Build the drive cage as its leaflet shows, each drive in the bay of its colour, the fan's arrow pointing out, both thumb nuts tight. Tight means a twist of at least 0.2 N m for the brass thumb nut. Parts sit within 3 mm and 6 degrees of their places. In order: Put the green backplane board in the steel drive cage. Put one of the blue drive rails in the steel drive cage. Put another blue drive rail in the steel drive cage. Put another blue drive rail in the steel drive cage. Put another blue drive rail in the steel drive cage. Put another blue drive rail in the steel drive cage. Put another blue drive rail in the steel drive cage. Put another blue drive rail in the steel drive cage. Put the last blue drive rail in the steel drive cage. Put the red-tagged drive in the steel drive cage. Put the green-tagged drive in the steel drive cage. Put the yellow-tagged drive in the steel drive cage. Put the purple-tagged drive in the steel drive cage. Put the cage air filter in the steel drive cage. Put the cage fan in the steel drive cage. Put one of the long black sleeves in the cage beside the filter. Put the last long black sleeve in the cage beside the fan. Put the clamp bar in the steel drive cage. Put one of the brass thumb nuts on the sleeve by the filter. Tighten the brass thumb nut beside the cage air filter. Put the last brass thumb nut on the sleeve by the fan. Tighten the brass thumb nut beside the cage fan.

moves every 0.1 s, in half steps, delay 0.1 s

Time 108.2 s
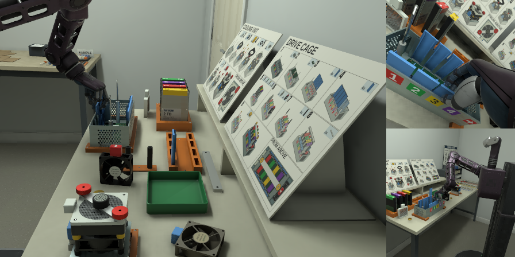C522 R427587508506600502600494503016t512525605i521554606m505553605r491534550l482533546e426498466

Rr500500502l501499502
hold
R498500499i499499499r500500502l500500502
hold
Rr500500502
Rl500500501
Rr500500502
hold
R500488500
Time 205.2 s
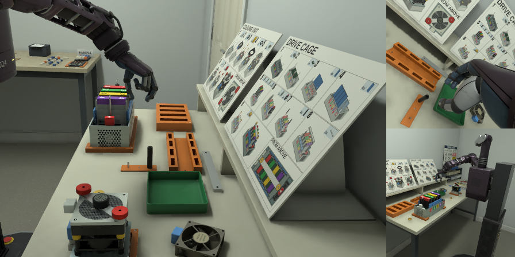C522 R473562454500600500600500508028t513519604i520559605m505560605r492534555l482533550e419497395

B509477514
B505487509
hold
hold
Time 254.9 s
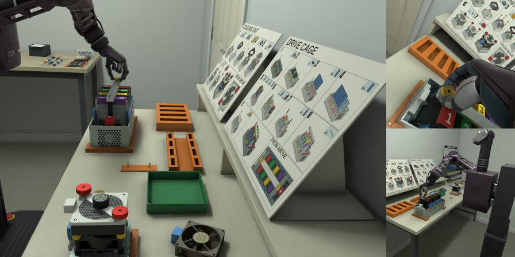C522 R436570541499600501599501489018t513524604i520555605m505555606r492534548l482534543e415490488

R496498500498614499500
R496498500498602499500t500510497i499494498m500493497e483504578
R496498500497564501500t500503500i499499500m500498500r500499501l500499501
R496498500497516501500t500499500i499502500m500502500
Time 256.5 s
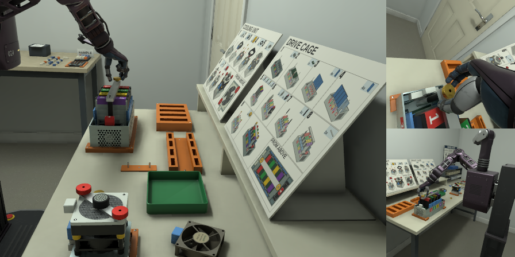C522 R435571540500600499554501584034t513516605i520563605m505563605r492534555l482533548e412490465

R504496506503444499500l500500502e513550467
R501500503500446500500t500502500i500497500m501498500e524594449
R500500500500430500500t500505500i500495500m501495500e527624455
R501500498500412500500t500505500i500495500
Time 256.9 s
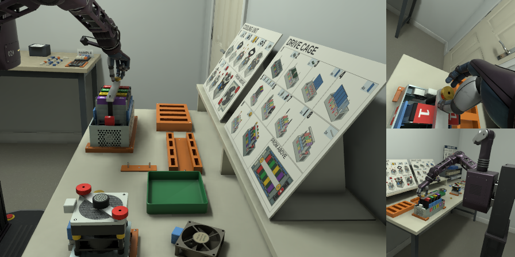C522 R436570541500600499516501599032t513517605i520561605m505562605r492534555l482533550e416505458

R500500500500398500500t500505500i500495500m500495500
R496500503500392500500t500504500i500495500m500495500
R496500505500410500500t500504500i500495500m500495500
R496500503500448500500t499500500i500494500m500501500
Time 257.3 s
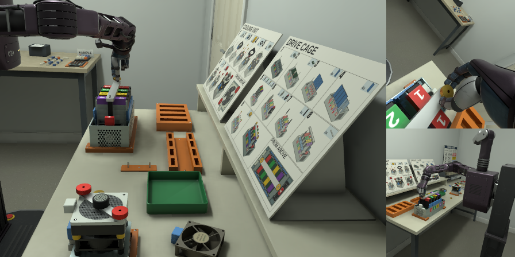C522 R436570540500600500445500584021t514521605i520555606m506555606r492534555l482533550e421520464

R497500501498502499500t499502499i500499499m500499499e498490499
R499500502499558497500t499510497i499497498m499496498l500500499e487474461
R499500502501572498500t500517496i499494498m499492498r500500498l501500498
R497498501502544501500t501515496
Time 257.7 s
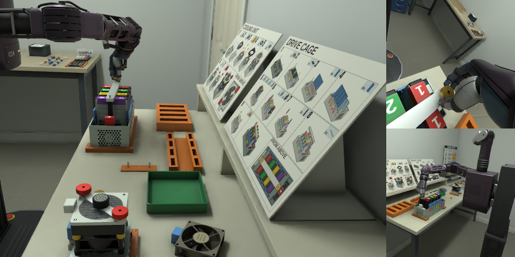C522 R436570540500600500465500594019t512523604i520554605m505555605r492534555l482533549e419517460

Rt502513497r500500497l501500498
Rt503512497m500492497l500500498
Rr500500498l500500498
R496498503499506497500m500493497r500500498l500500498
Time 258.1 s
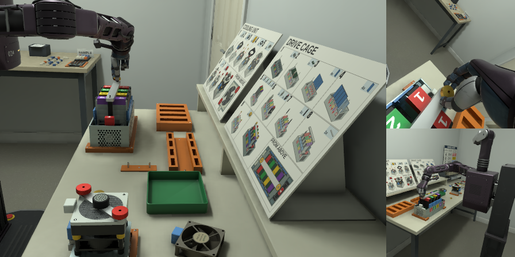C522 R436570540499600500471500596019t512523604i520553605m505555606r492534552l482533547e419517459

R497500501499538497500e491468487
R499500502498574499500r499500498l500500498e482426487
R497500501500584500500t502513496r499500498
R497498501500576500500t502515496i498493498m500492497l500501498
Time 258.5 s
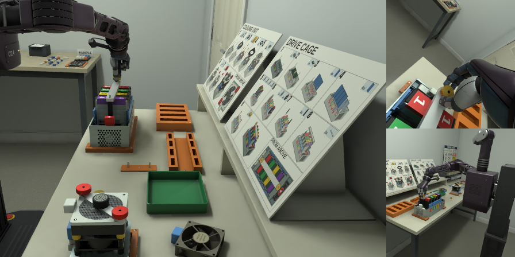C522 R436570540500600499504501600019t513523605i521553605m505555605r492533550l482533545e416505458

R496500500500568500500t503517495i498492498r500501499e484436519
R496500500500572500500t503518494i498491497m500491496r500501499e497486505
R496500500500584500500m500490496r500501499l500501499e510526502
R497500501501598498500t504516495r500501499
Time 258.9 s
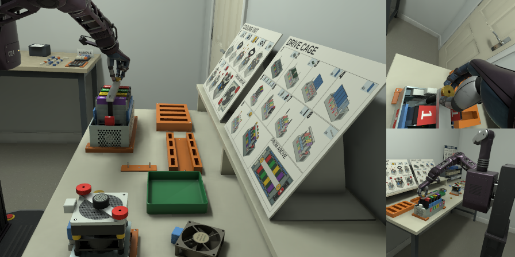C522 R436570540499600499558501582018t512524604i520554606m505556605r492534548l482534543e415500460

R497500501501606498500
R496498503501612498500e516486580
R496500503498614499500e503450612
R496500503498612499500e483422636
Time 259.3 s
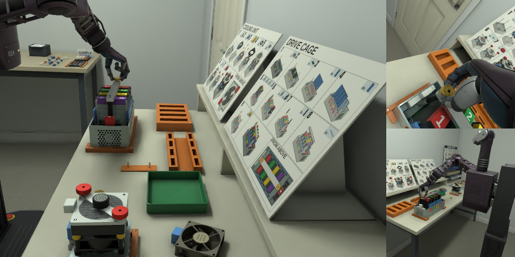C522 R436570540499600501595500530018t513524604i520554606m506556605r492535547l482535543e417498473

R496498500498614499500e463416646
R496498500498614499500e460442634
R497498501498616499500
R496498500497606501500t501511497i499492498m499492497r500501500e486506582
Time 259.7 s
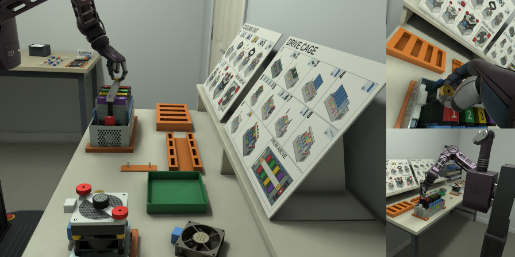C522 R436570540500600501589500454018t514524604i520554606m506556605r492535547l482535543e411487498

R496500500497570501500t500503499i500498499m500498499
R495500502497522501500t500499500i500502500m500502500r500499500
R496500500499462502500t500497500i500504500m501504500r500499500e506500472
R496498500500416500500t500495500i500506500m500505500e502484448
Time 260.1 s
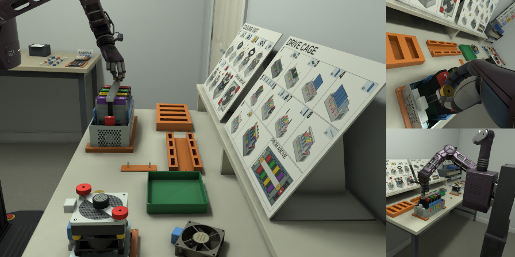C522 R436570541500600500571500430023t514522604i521557606m506558605r492535547l482535543e411488503

R498498499500392500500t499493500i499508500m500506500r500499502l500499501
R496498500500388500500t499496500i499505500m500504500r500499505l500498504e511496410
R497500501500388500500i499502500m500501500r500500504l500499503e525530384
R497500501500388500500i500499500r500500503l501499505
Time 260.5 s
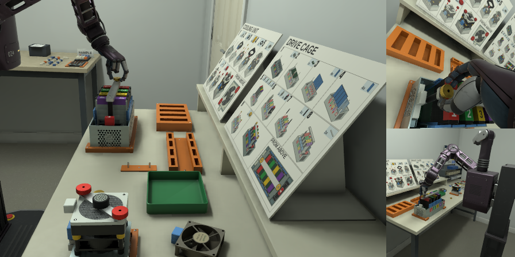C522 R435570540500600499599500488034t513517604i520564606m506563605r492533551l482533545e413487485

R500500500500386500500r500500502
R498500499500390500500l500500503
R497500501502396501500r500500502e493514426
R499500502501402503500l500500501e491498458
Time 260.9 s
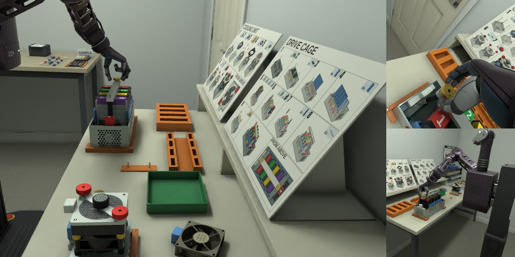C522 R435570540500600499579501561033t513516604i520563606m506563605r492534553l482533549e413491467

R501500503501416503500r500500502
R503496504503434499500e496498494
R505496504501444498500e512548466
R501498503501446498500i500498500m500498500e523592447
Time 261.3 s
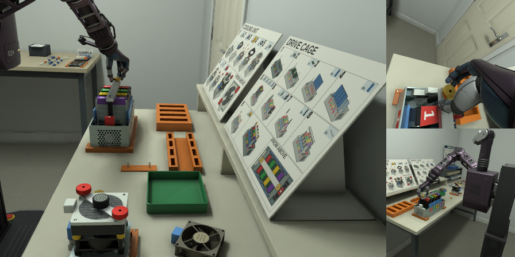C522 R435570541500600499532501595033t513516604i520562606m506562605r492534555l482533550e413493463

R500500500500434500500t500504500i500494500m500495500e527624451
R498500499500416500500i500494500m500495500
R498500499500400500500t500504500i500494500m500495500
R498500504500390500500t500504500i500494500m500495500
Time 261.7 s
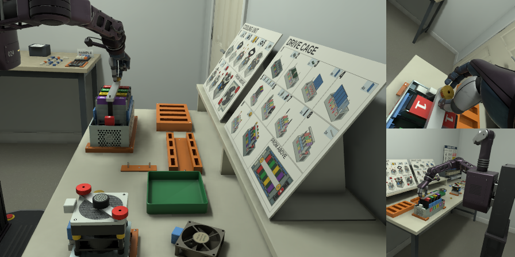C522 R436570540500600499487501599025t513520604i520557606m506558605r492534555l482533550e418515459

R498500504500406500500i500494500m500499500e520542556
R496500503500442500500t499500500i500498499m500499499
R497500501500496500500t500507498i499496498m500497498r500500499
R498500499498554499500t501514496i499494497m499493497r500500497l500500498e487476461
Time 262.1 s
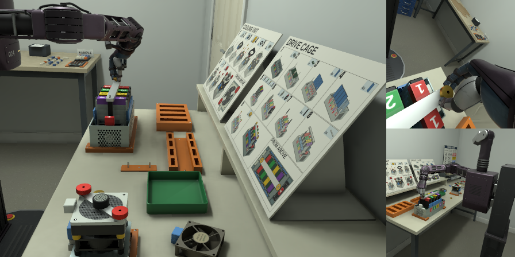C522 R436570540500600500439500579022t513520605i520553606m506555605r492534555l482533550e421521466

R498500499498592499500t500510498i499496499m499496499l501500498
R497498501501602498500t501510498i499495499m500495499
R499498502501598498500t502511497i499493498m500494498r500500498l501501498e476420476
R499498502501588498500t503513496m500492497r500500498
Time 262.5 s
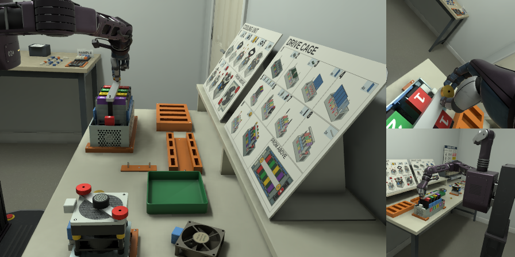C522 R436570540500600499493501600019t512523604i520554605m505555605r492534553l483533548e417510457

R497500501500578500500t503515496i498491498r500500498l500500498e483426512
R495500502502572501500i498491497m500492497r500500498l500500498e494474504
R496500500500580500500r500500498e505520498
R496500500501594498500m500491497r500500498l500500498
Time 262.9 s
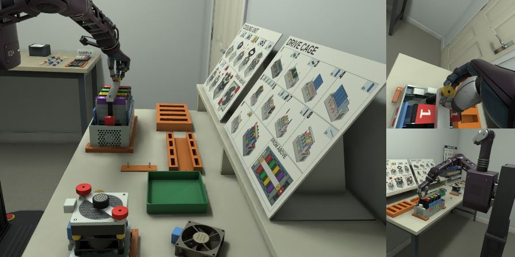C522 R436571540499600499545501589018t512523604i520553605m505555605r492534550l482533545e415502458

R497498501501606498500
R496498503501610498500e519496568
R496500503500614500500i498490497r499501499l500501499e510456602
R495500502498612499500e490418630
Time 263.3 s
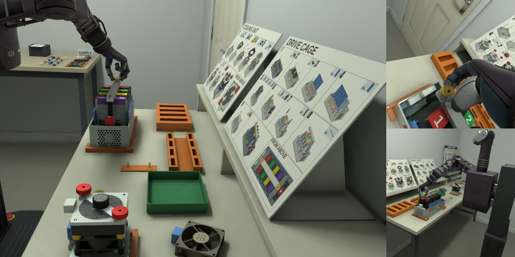C522 R436570540499600501596501527018t512523604i520554605m506555605r492534548l482534544e418501470

R495498502496612498500e470406645
R496498500496612498500e454418646
R496498500498614499500t504514495r500501499l500501499
R496498500498614499500t503513496i498491497e480496594
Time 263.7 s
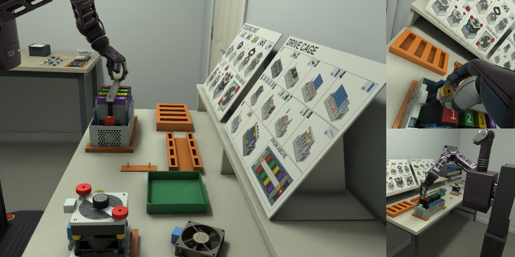C522 R436570540500600500592500462018t513523604i520554605m506555605r491534548l482534543e412487496

R496498500500586500500t501506499i499496499m500496499l500501500e487504567
R495498502498544499500t499500500i500501500m500501500r500499501l500499501
R495500502499484502500t499498500i500503500m500503500e505504489
R496500500499430502500t499496500i500504500m500505500
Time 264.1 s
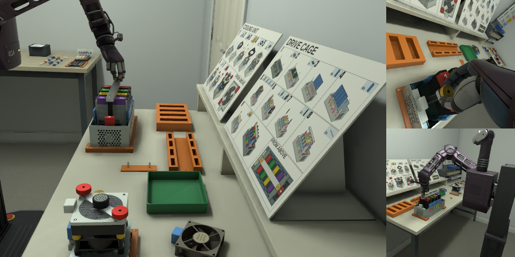C522 R436570540501600500564499423021t513522604i521555606m506556606r492534547l481535543e411488504

R496500498500398500500t500493500i500508500m500507500r500500502l500500501e503480437
R496498500500388500500t500495500r500501504
R495498502499388502500i499504500m500502500r500500504l501499504e521518393
R497498501500388500500i499500500l501499503e525542379
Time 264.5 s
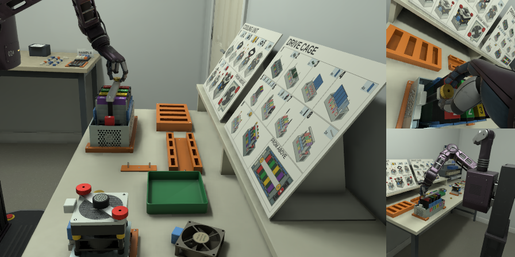C522 R435570540500600499598500482034t512516604i521563606m506563605r492534551l481534544e413486488

R503500499500390500500r500500502
R500500500500388500500r500500502l500500501e496516405
R497500501502394501500l500500501
R497500501502400501500r500500502l500500501e491508443
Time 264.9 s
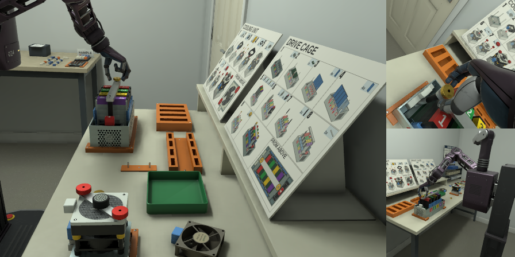C522 R435571540500600499583501555034t512516604i520563606m506563605r492534553l482533547e413491469

R500500500502410501500l500500501
R502498501502426501500l500500501e492488494
R505496504501440498500l500500501e506524478
R502496505501446498500e519572454
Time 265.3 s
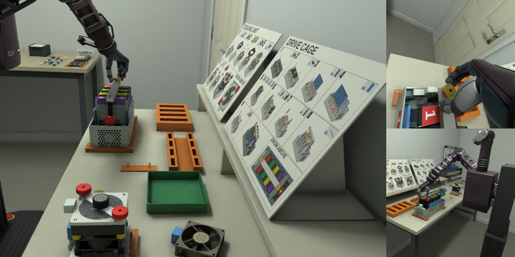C522 R435571540500600499539501592034t512516604i520562606m506563605r492534555l482533549e412491464

R499500502500440500500t500504501i500494500m500495500l501500501e527612446
R500500500499422502500
R500500500500406500500t500505500i500494500m500494500
R499500502500394500500t500506500i500494500m500494500
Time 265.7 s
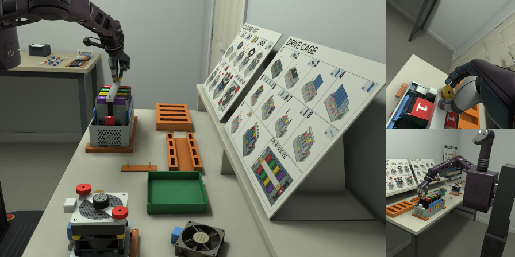C522 R436570540500600499485501599025t513520605i520557606m506558606r492534555l482533550e418512458

R496500503500394500500t500506500i500494500m500494500
R496500503502426501500t500502500i500498500m500499500
R497500501500472500500t500507498i500496498m499497498
R498500499498534499500t500515495i499494497m499495497r500500498l500500498
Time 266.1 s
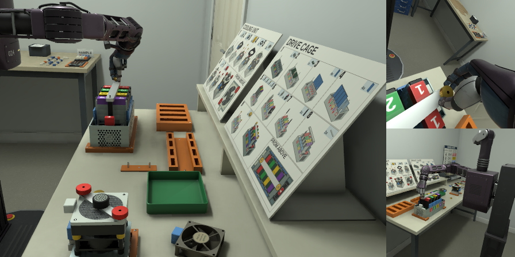C522 R436570540499600500439499580021t514520605i520554606m506555606r492534555l482533550e421521466

R497500501498574499500t500517495i499492497m500493497e484468453
R497498501501562498500t500513496i499494498m500494498r500500498
R496498503503528499500t502514496i499493498m500493497r500500498l500500498
Rt503516496i499492498m499491497r500500498
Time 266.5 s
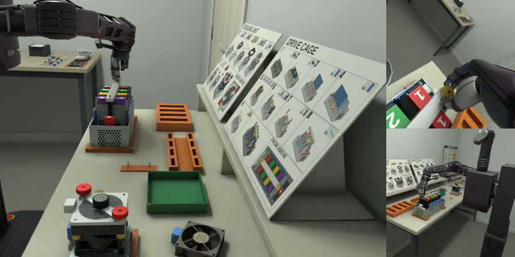C522 R436570540500600500470500596019t511523604i520553605m505555605r492534553l482533548e419516459

Rt504516495r500500498l501500498
Rt503517495i498493498r500500498l501501498
Rm500492497r500500498
R497498501498506499500t503518495r500500498l500500498
